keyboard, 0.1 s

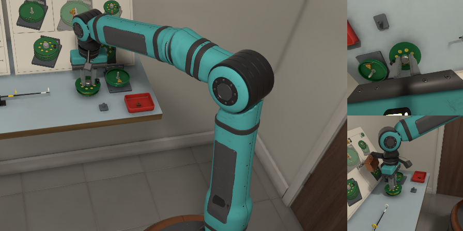R -128 989 1106, 0 100 0, -95 0 -32, 21. Camera 1030, 12 70 70, 99 -16 0

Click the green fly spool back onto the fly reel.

> d3 r12 w2 x21
